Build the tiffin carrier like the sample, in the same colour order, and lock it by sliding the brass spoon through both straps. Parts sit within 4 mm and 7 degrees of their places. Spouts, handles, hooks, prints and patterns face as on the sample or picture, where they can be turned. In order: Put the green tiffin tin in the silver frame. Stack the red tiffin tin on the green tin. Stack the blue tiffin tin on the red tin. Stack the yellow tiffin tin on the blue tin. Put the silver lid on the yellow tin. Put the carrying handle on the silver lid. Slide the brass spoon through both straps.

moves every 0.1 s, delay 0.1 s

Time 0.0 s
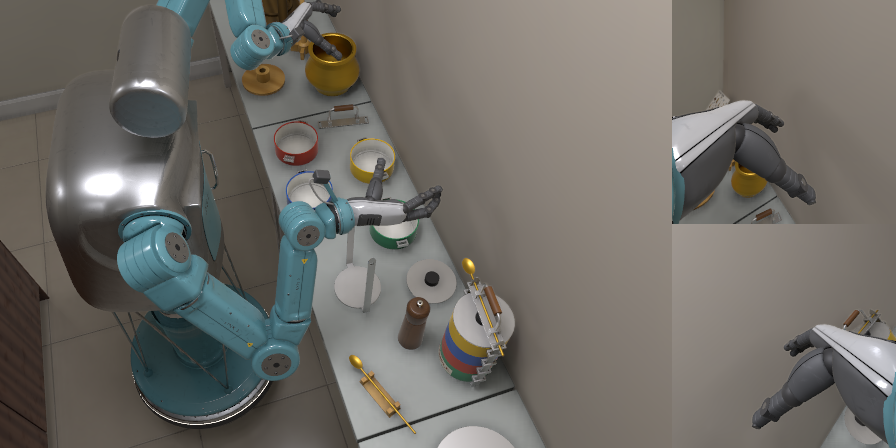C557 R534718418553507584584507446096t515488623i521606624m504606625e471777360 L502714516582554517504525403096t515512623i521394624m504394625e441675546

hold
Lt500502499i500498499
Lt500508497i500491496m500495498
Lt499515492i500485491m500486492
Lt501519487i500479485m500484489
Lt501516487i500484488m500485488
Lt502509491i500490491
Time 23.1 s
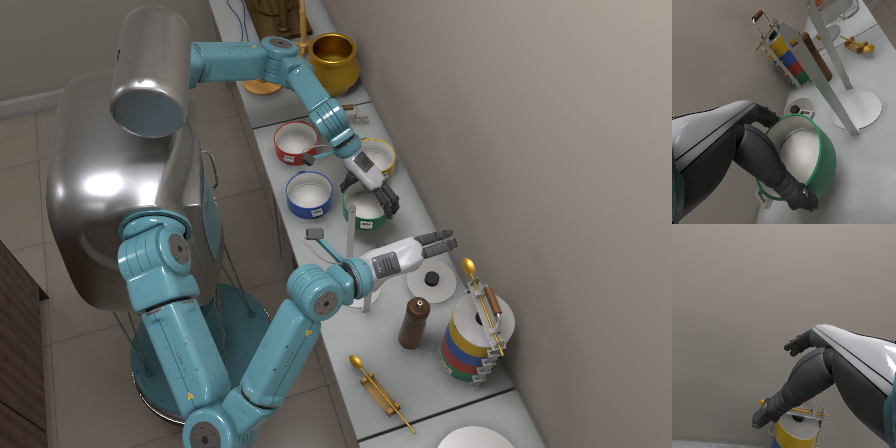C557 R535719382544567560585448496096t515488623i521606624m504606625e454746312 L520779450506600495419508558096t515518620i521389621m504390623e467748533

L512453485500492500500
L513455483500492500500t498485503m501509502
L514456479500491500500
L515458476500491500500
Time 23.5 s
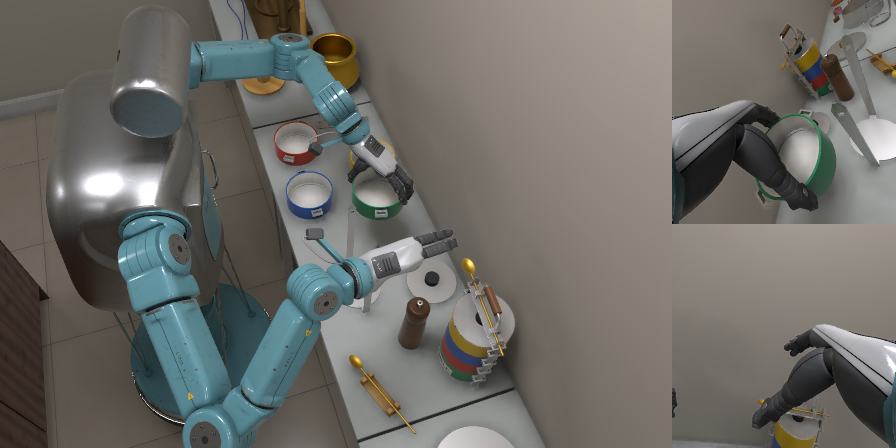C557 R535719383544567560585448496096t515488623i521606624m504606625e454746312 L525759444506600496412508547096t515517620i521389621m504390623e475738524

L513461475500492500500
L508466475500493500500t498488503i499516505m501511502
L502473475500494499500
L497480476500495499500e504482476
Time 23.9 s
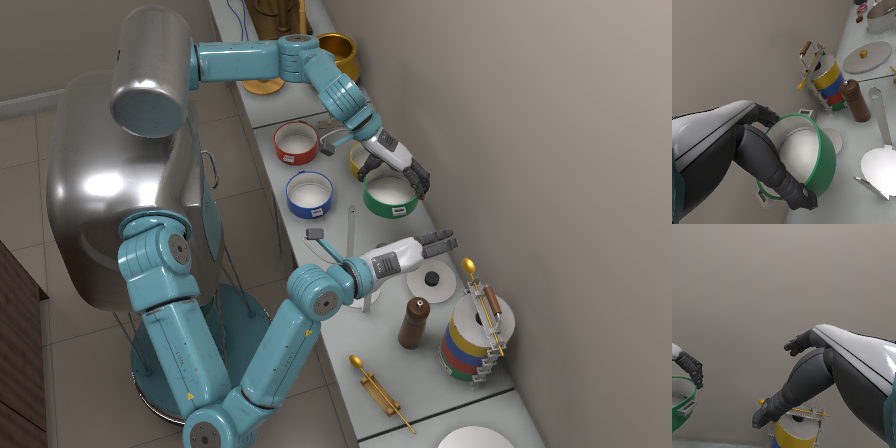C557 R535719382544567560585448496096t515488623i521606624m504606625e454746312 L530743433506600497407507536096t515517620i521389621m504390623e481726509

L492487476500495499500e503484477
L485493476500495500500e502488479
L479498475500495500500e501485481
L474502473500495500500e499479484
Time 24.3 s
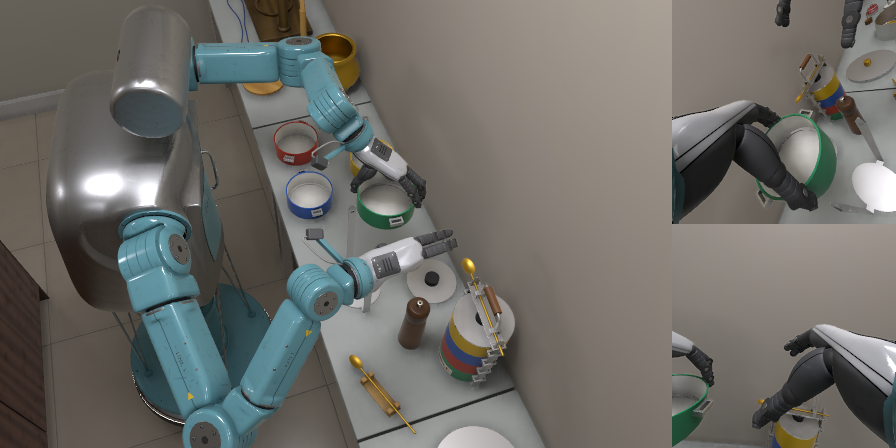C557 R535719382544567560585448496096t515488623i521606624m504606625e454746312 L525739422507600497405507529096t515517620i522389621m504390624e482720498

L474504475500496500500e498478485
L478503480e498482487
L487502488e498486494
L495501495e499493497
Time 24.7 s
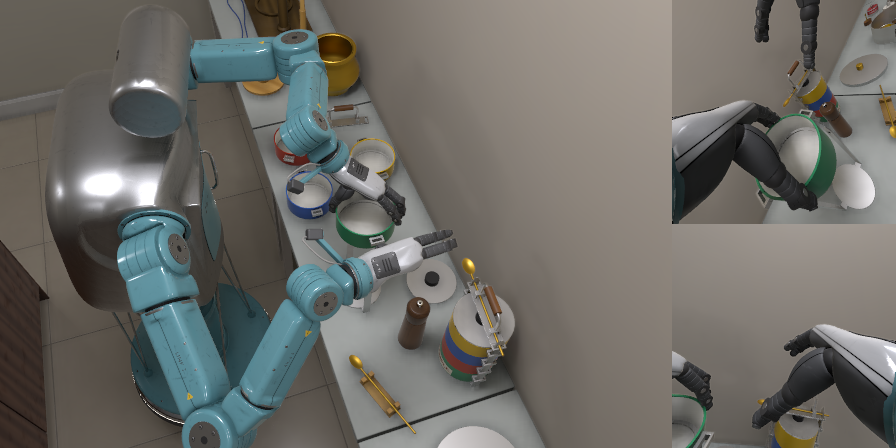C557 R535719382544567560585448496096t515488623i521606624m504606625e454746312 L515740413507600498403508524096t515517620i522389621m504390624e482711492

hold
hold
L500499500
L500504500
L500512499t498488503i499517505e500499502
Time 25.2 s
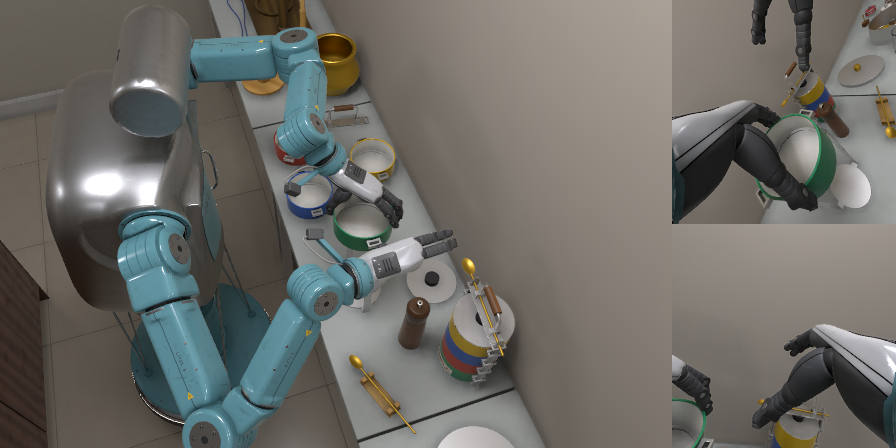C557 R535719382544567560585448496096t515488623i521606624m504606625e454746312 L514740412507600498403507525096t515517620i522389621m504390624e482709491

L500520499e499493506
L500526500e499493506
L500526500e500501505
L500521500
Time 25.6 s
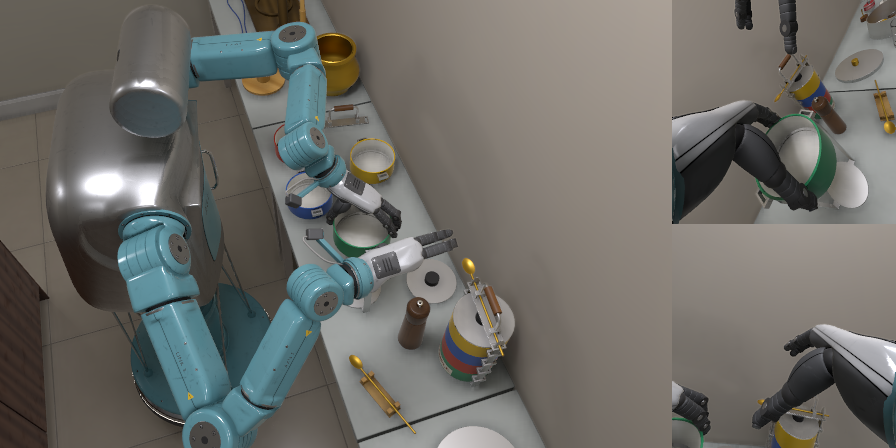C557 R535719382544567560585448496096t515488623i521606624m504606625e454746312 L514750412507600498403507525096t515518620i522389621m504390624e481708492

L500521500
L500526500t499489503
L500534500
L500542500
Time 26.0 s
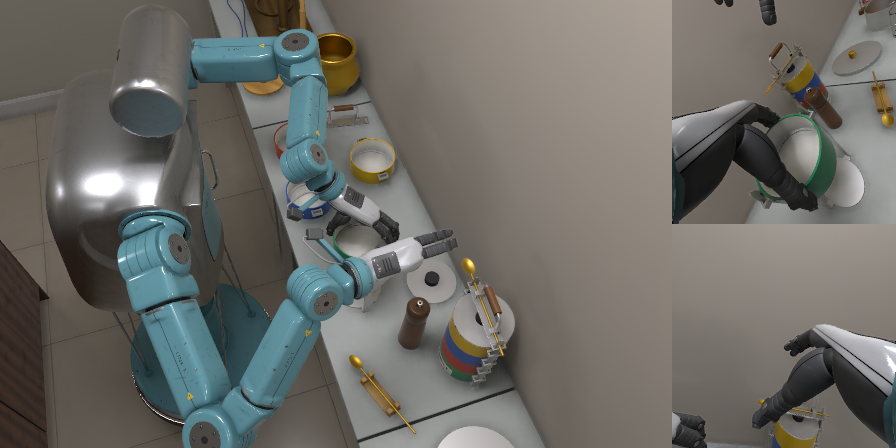C557 R535719382544567560585448496096t515488623i521606624m504606625e454746312 L514761412507600498403507525096t515518620i522389621m504390624e482713493

L500546500499501500500e500539501
L500546500e498546501
L499547500e494550500
L500547500e491548499
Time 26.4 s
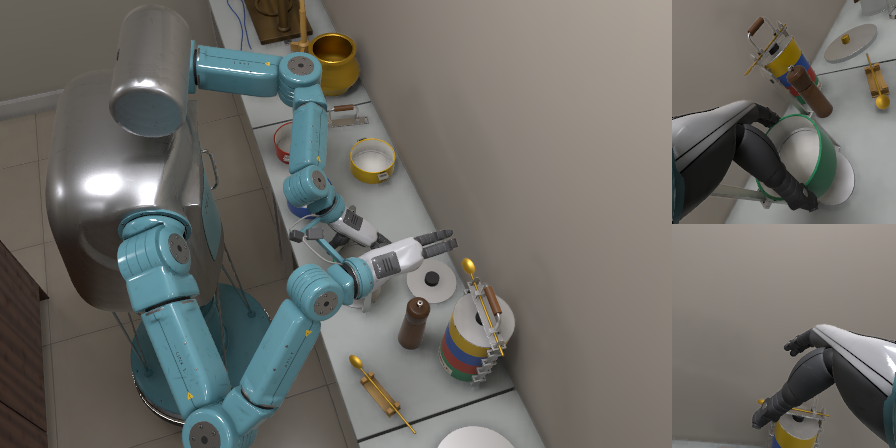C557 R535719383544567560585448496096t515488623i521606624m504606625e454746312 L514780412507600497404508525096t515518620i522389621m504391624e482728493

L500544500e489544498
L500538500e489536498
L500529500e490528498
L500519500e492520499
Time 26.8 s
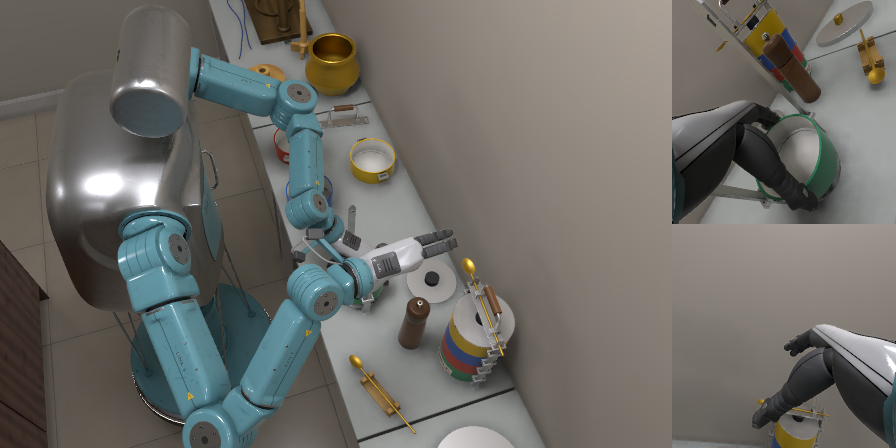C557 R535719382544567560585448496096t515488623i521606624m504606625e454746312 L514798412507600497404507525096t515518620i522389621m504391624e478747493

L499511500t500495502i499508503m500505501e495512499
Lt500499500i500500501m500500501
Lt500501499i500499499m500499499
Lt500501499i500500499m500499499
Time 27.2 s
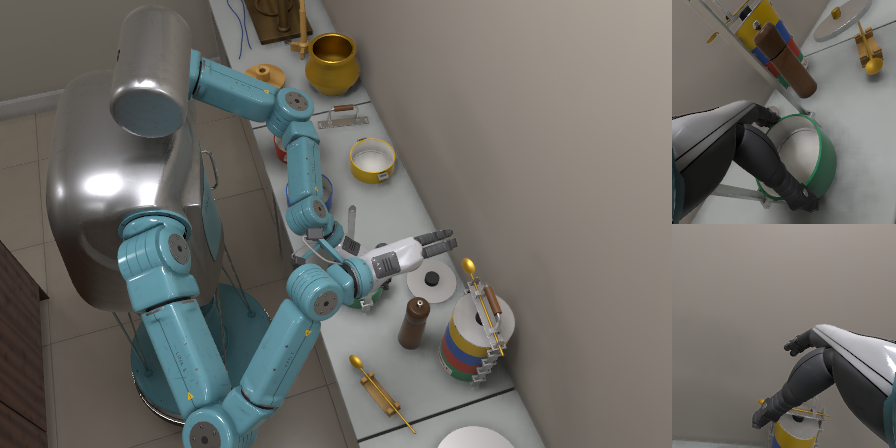C557 R535719382544567560585448496096t515488623i521606624m504606625e454746312 L514802412507600497404508525096t515519620i522386621m504389624e475753492

Lt500502499i500500499m500498498
Lt500502499i500496497m500497498
Lt501504498i500494495m500494496
Li500493494
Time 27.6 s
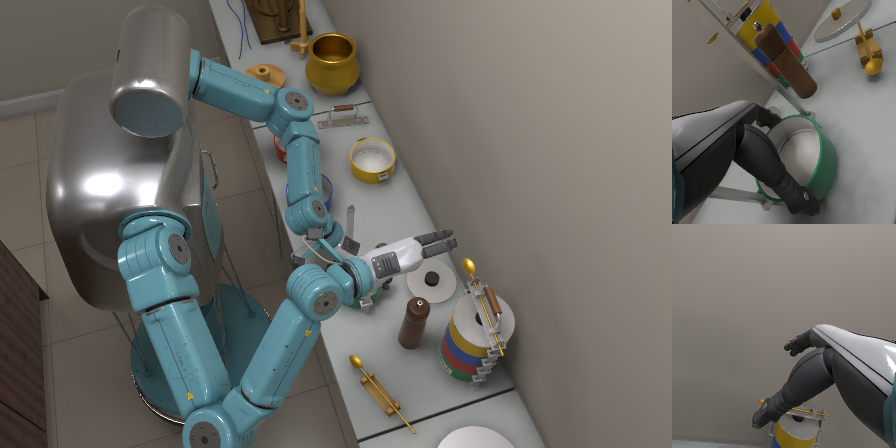C557 R535719382544567560585448496096t515488623i521606624m504606625e454746312 L514802412508600497404508525096t516522618i522386621m504387622e475753492

Lt499501499m500497498
L500500500t499499500i500501500
hold
hold
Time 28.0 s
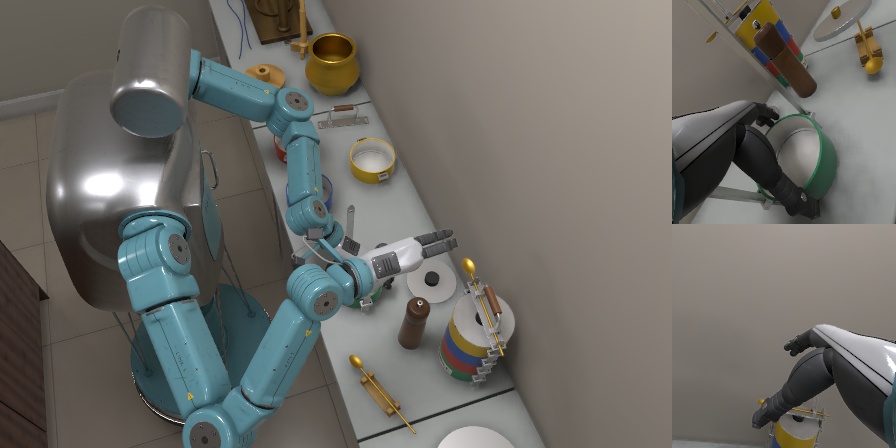C557 R535719382544567560585448496096t515488623i521606624m504606625e454746312 L514803412507600497404508525096t515524617i522382616m504383619e475753492

hold
L501491500t500502499i500497498m500497498
L501480500t500503498
L500466500t497504497i500497497m500496497
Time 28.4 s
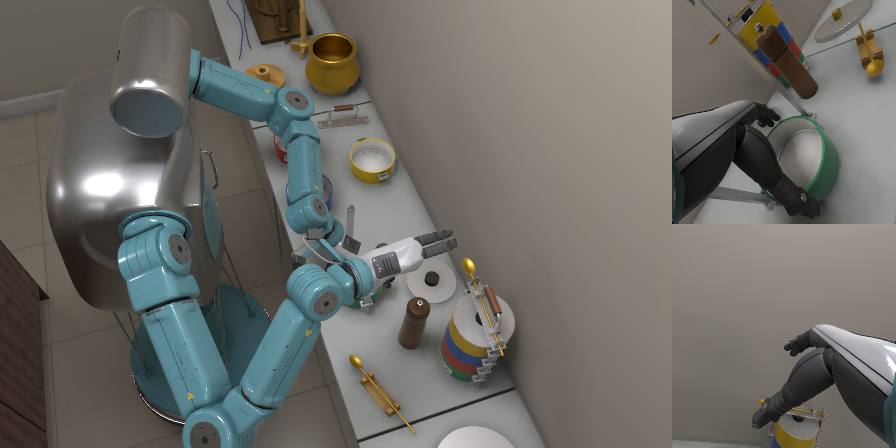C557 R535719382544567560585448496096t515488623i521606624m504606625e454746312 L514800412507600497404508525096t515524616i522382616m504381618e475752493

L500456500t499502498m500498498
L500454501t500501499e510472500
L499457502e509470501
L498462505e507476505
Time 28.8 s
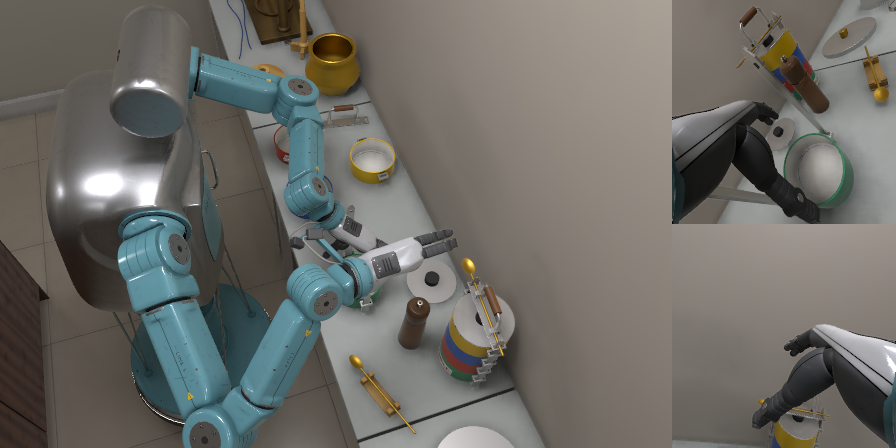C557 R535719382544567560585448496096t515488623i521606624m504606625e454746312 L514782412507600497404508525096t514527614i522380614m504379616e479744493

L497466510500502501500
L496471515501503501500
L494475519501504500500
L493481524500504500500
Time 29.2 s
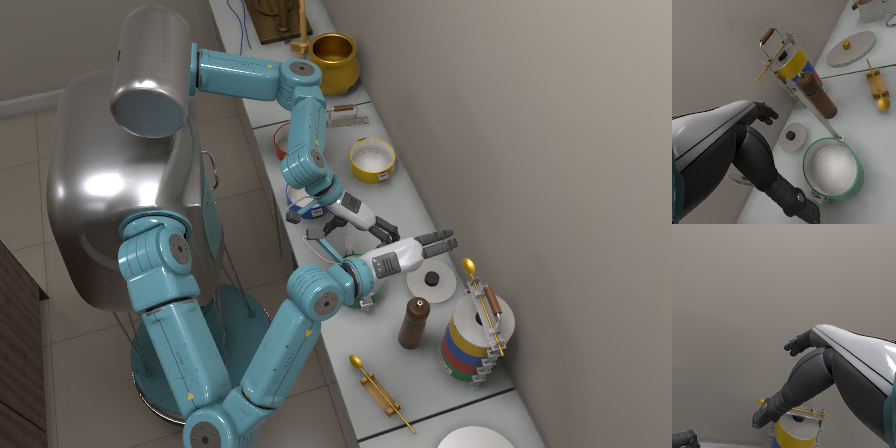C557 R535719382544567560585448496096t515488623i521606624m504606625e454746312 L513768417507600497404507528096t515527614i522380614m504379616e481735497

L492486528500504500500
L490492534500505500500
L488496540500506500500e490499543
L486500545500506500500e485500549
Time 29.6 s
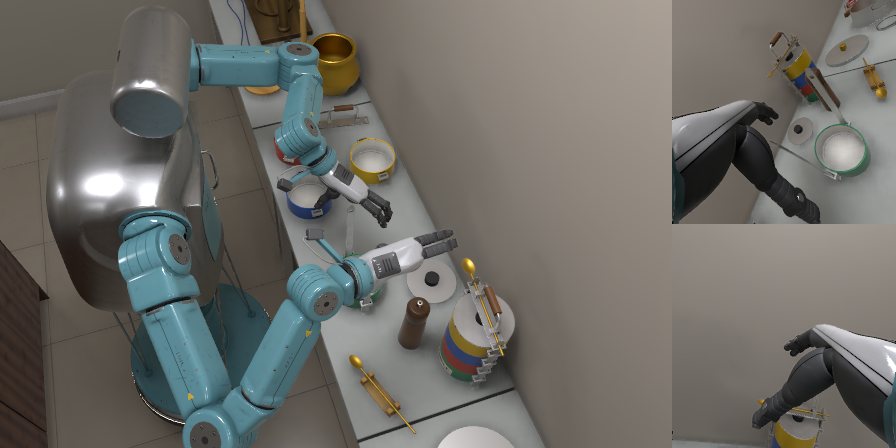C557 R535719382544567560585448496096t515488623i521606624m504606625e454746312 L509763430507600496407508535096t515527614i522380614m504379616e480734510

L485503549501506501500
L484506550501506501500
L483508550500507501500
L482511549500507500500
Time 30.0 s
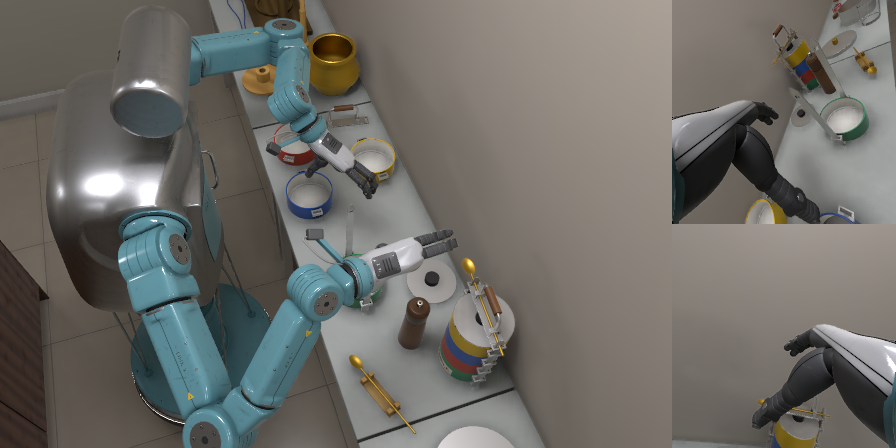C557 R535719382544567560585448496096t515488623i521606624m504606625e454746312 L502764451507600496410508544096t515527614i522380614m504379616e471735533

L481513548501506500500
L481516547501506501500e450499545
L481518546500507501500e444495542
L480519546500507500500e439493537
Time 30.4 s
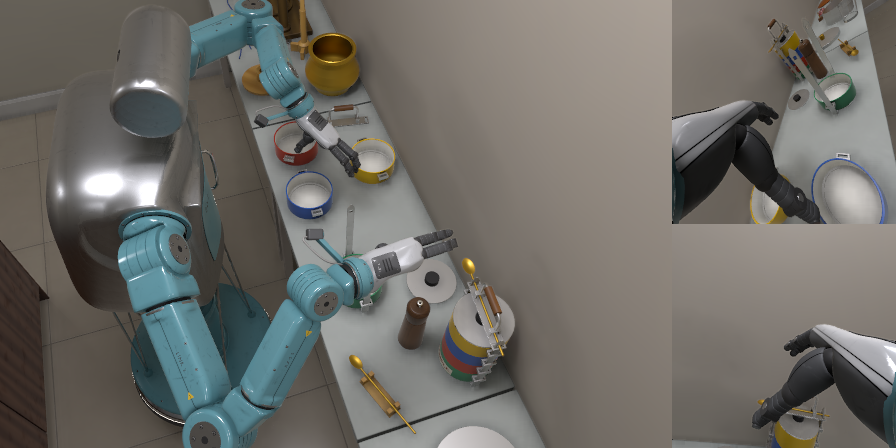C557 R535719382544567560585448496096t515488623i521606624m504606625e454746312 L494770472506600496415508553096t515527614i522380614m504379616e452737554

L480520546500506500500e438490530
L480521545500506501500e439485523
L480522545501507501500
L480521545501507500500
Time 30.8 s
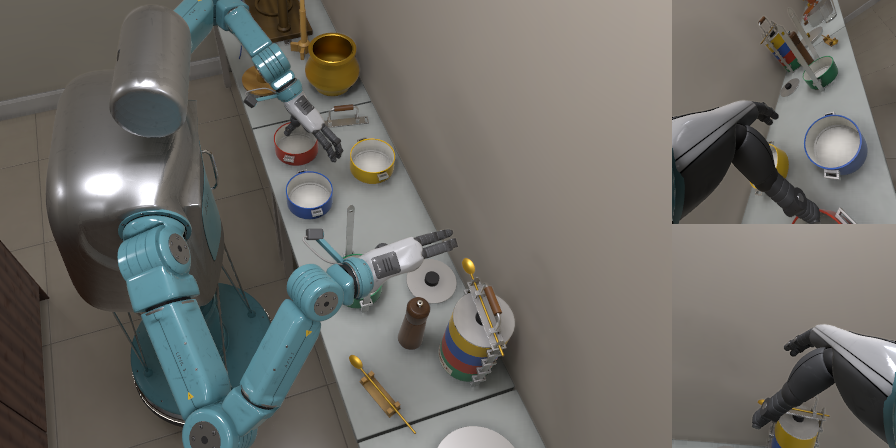C557 R535719382544567560585448496096t515488623i521606624m504606625e454746312 L486779492506600495421508561096t515527614i522380614m504379616e426732568

L481521545500506500500
L482521543500505500500
L483521540501504500500
L487518530
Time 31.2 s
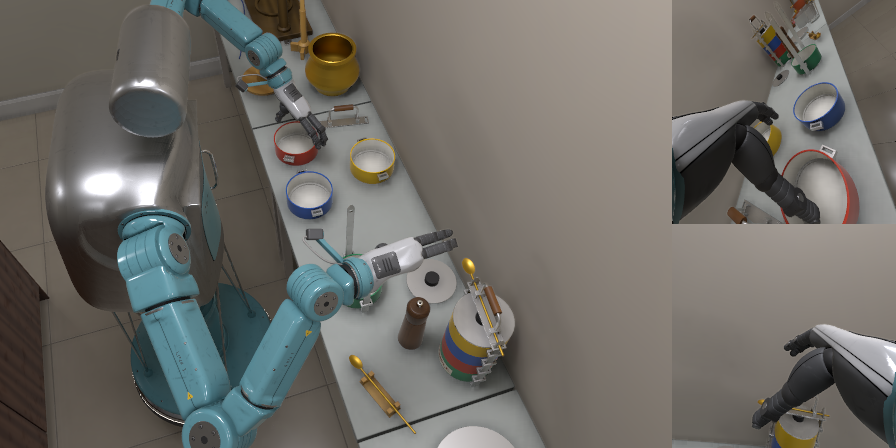C557 R535719383544567560585448496096t515488623i521606624m504606625e454746312 L478788511506600494427508568096t515527614i522380614m504379616e404724571

L491514519
L496508509
hold
hold
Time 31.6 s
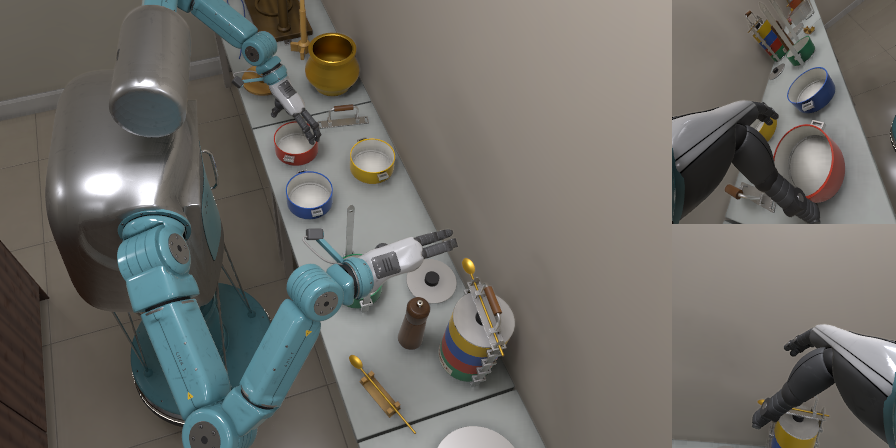C557 R535719382544567560585448496096t515488623i521606624m504606625e454746312 L475793518506600495427507568096t515527614i522380614m504379616e398720571

hold
hold
L500506499500501500500
L501513499499501500500
L501519499499501500500
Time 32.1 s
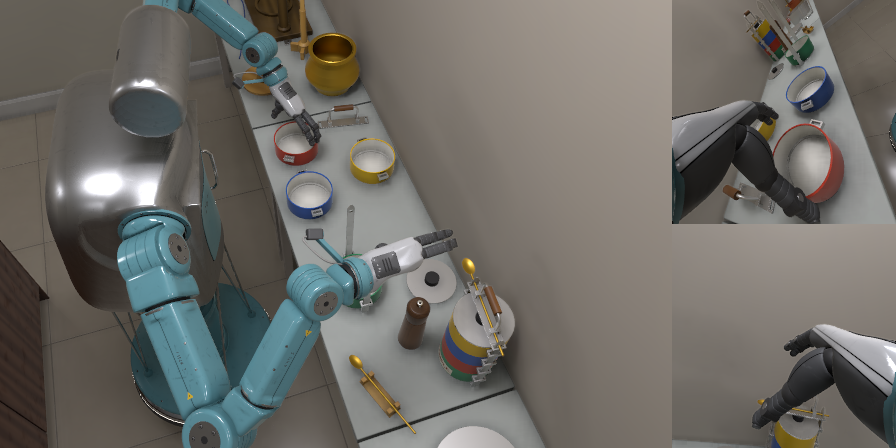C557 R535719382544567560585448496096t515488623i521606624m504606625e454746312 L475794518505600495428507569096t515527614i522380614m504379616e399721571

L501520499500501500500
L501517499
L500513500
L500507500
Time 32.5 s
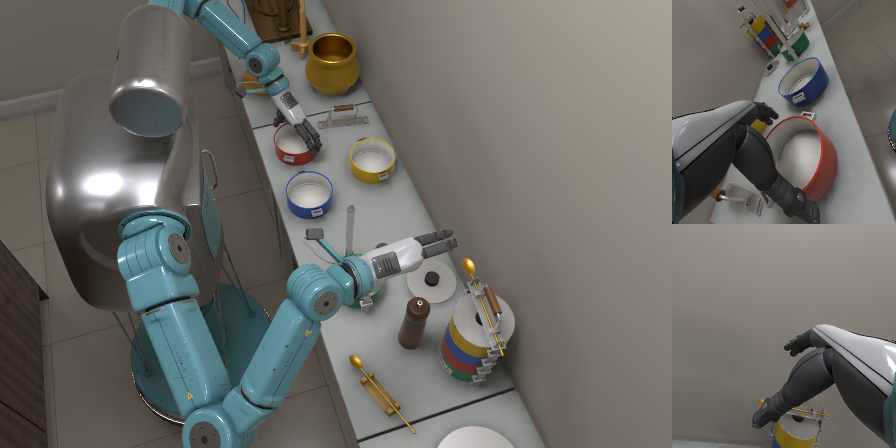C557 R535719382544567560585448496096t515488623i521606624m504606625e454746312 L475802518505600494429507570096t515527614i522380614m504379616e402724571

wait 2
Lt501497502i499500501m500502502
Lt501495503i499502502m500505503
Li500503503m500505504
Lt500497502i500505504m500505504
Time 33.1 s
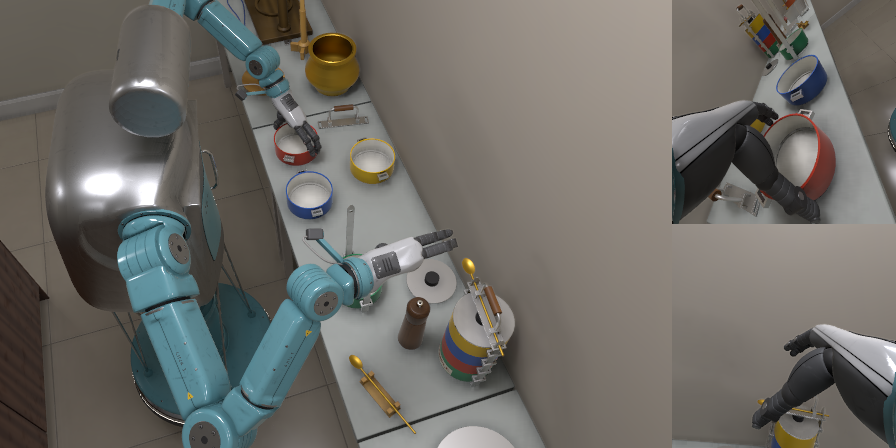C557 R535719382544567560585448496096t515488623i521606624m504606625e454746312 L475804518505600495429508570096t515525616i521380615m504381617e402725571

Li500505503m500504503
Li500507504m500505503
Lt500498501i500506503m500506503
Lt500497502i500503502m500505503
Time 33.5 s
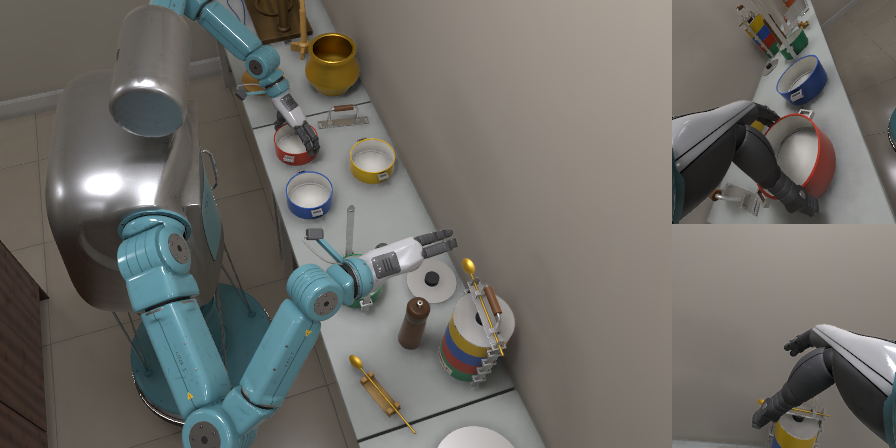C557 R535719382544567560585448496096t515488623i521606624m504606625e454746312 L475804518505600495429508570096t515522618i521385619m504386621e402725571

Lt500499501i500499499m500505503
Lt500499500i500502501m500501500
Lt500491503i500507503m500503500
Lt500483505i500512504m500506500
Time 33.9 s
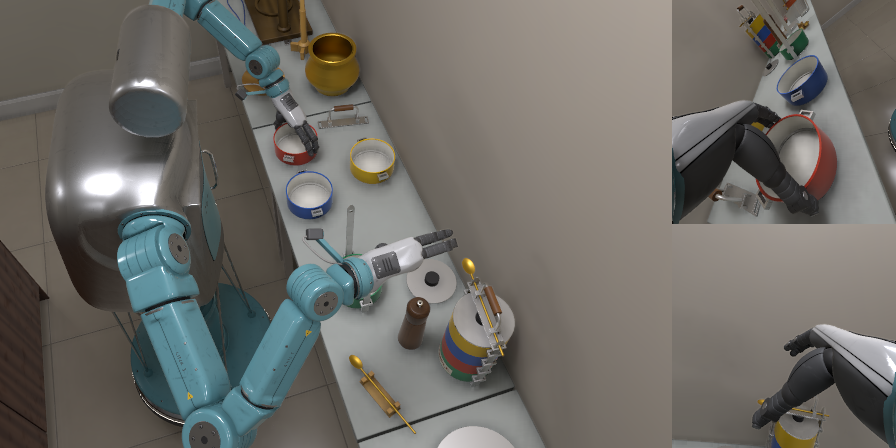C557 R535719382544567560585448496096t515488623i521606624m504606625e454746312 L475803518505600494429508570096t515521618i521388621m504390624e402725571

Lt500481505i500513504m500508501
Li499515505m500510502
Lt500482504
Lm500511502
hold
L500500500
L500493500
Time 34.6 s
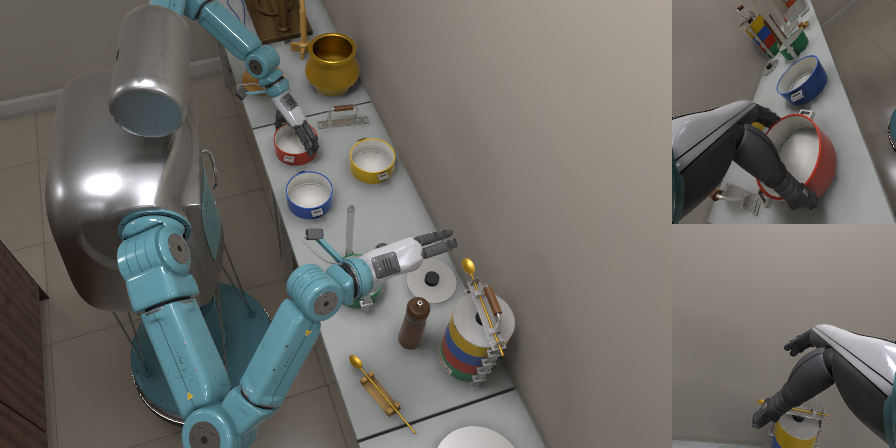C557 R535719382544567560585448496096t515488623i521606624m504606625e454746312 L475803518505600494429508570096t516516620i521388621m504390624e402724571

L501484498
L504476492
L507472485
L511469476
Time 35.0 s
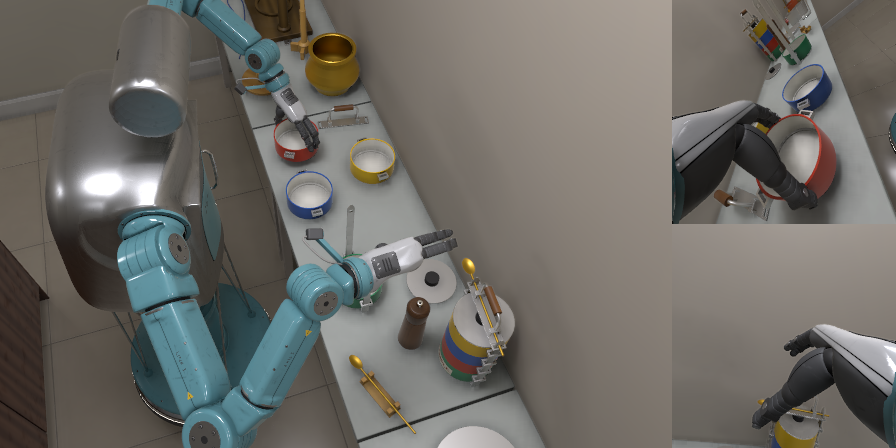C557 R535719382544567560585448496096t515488623i521606624m504606625e454746312 L476796515505600495429507570096t516516620i521388621m504390624e401723571

L514468469500499500500t498484504i500517505
L515467464500496500500
L516467462499494500500
L517467461499493499500e544510494
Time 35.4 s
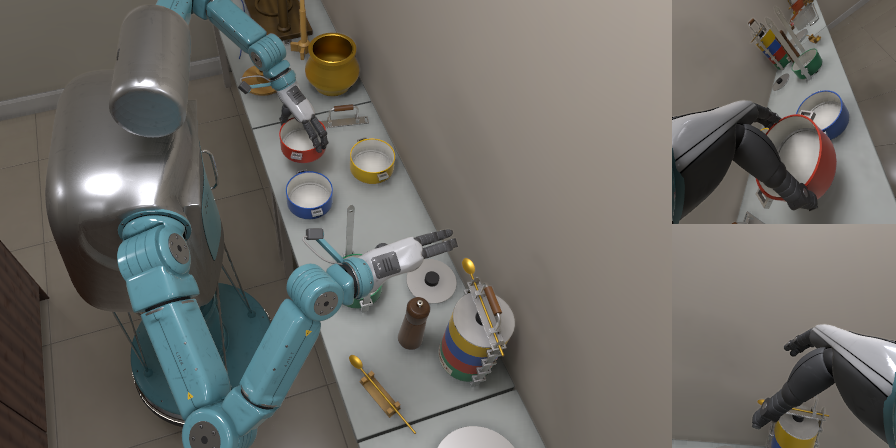C557 R535719382544567560585448496096t515488623i521606624m504606625e454746312 L482782502505600495426507567096t515517620i522389621m504390624e409726571

L518467460499492499500
L518466460500492500500
L517467460500493500500
L517467460499493500500
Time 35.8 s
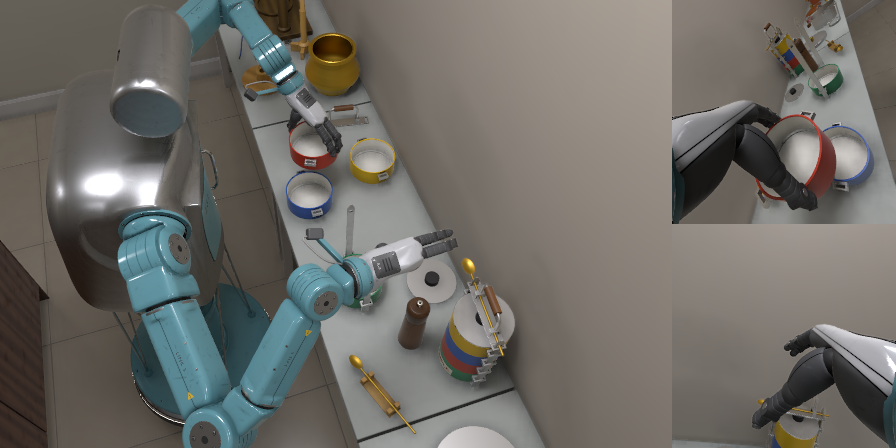C557 R535719383544567560585448496096t515488623i521606624m504606625e454746312 L489768484506600496419508558096t515517620i522389621m504390624e431730567

L517467460499492500500
L517467460500493500500
L517467460500493499500
L516469460500493499500
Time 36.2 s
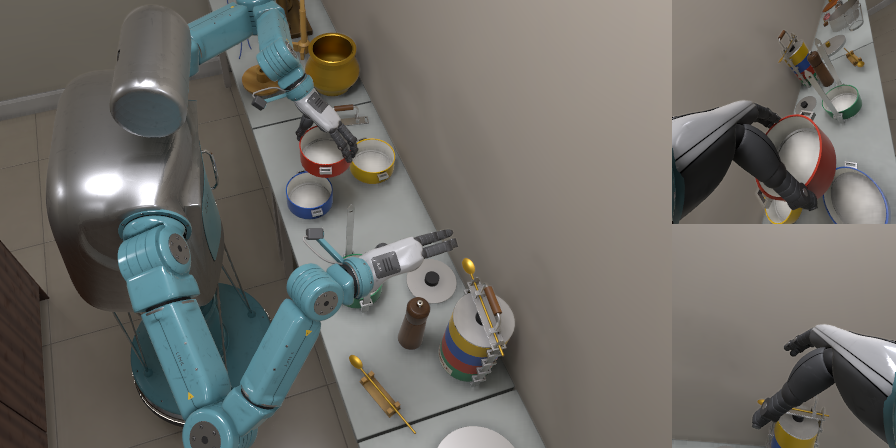C557 R535719382544567560585448496096t515488623i521606624m504606625e454746312 L497753467506600496413508549096t515517620i522389621m504390624e456728553

L515472461500493500500e536475458
L515476460500494500500
L515480459500494499500
L514486459499494499500
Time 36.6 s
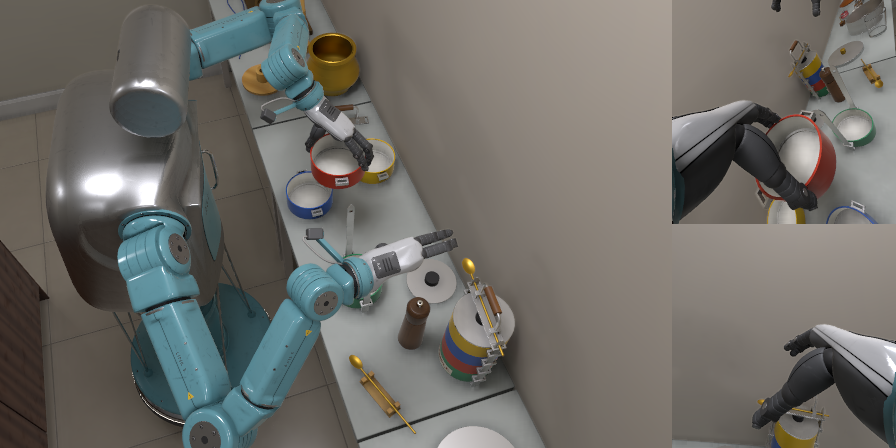C557 R535719382544567560585448496096t515488623i521606624m504606625e454746312 L503742450507600497409507540096t515517620i522389621m504390624e472718534

L513490459499494500500t499484504i498516505m501512502
L512495458500494500500
L512499455500494499500
L512502453500494499500
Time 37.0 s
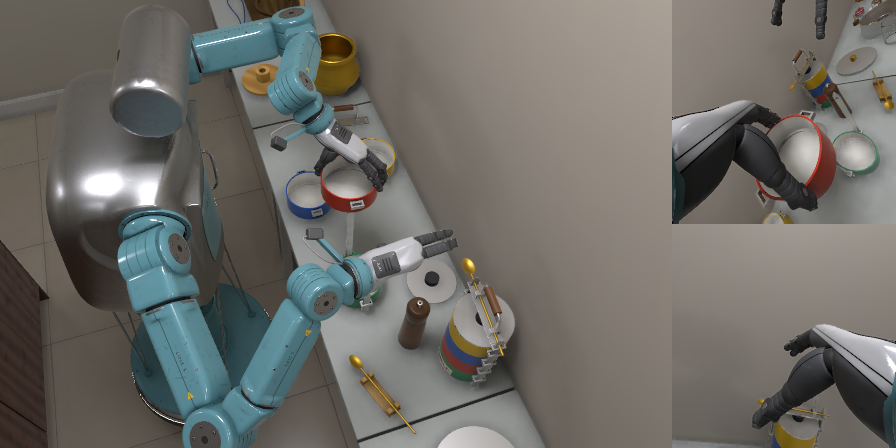C557 R535719383544567560585448496096t515488623i521606624m504606625e454746312 L509739431507600498405507531096t515517620i521389621m504390624e480713514

L511504454500494500500e503487453
L509503464e499482467
L506501475499499499500e497483480
L504501488e498490491
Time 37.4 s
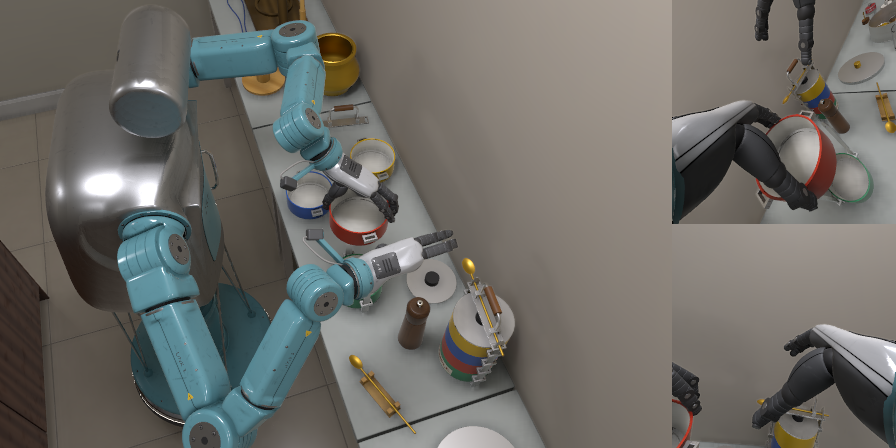C557 R535719382544567560585448496096t515488623i521606624m504606625e454746312 L512740415507600499403507524096t515517620i521389622m504390624e481708494

Le499496499
hold
hold
L500508500499500500500e500499504
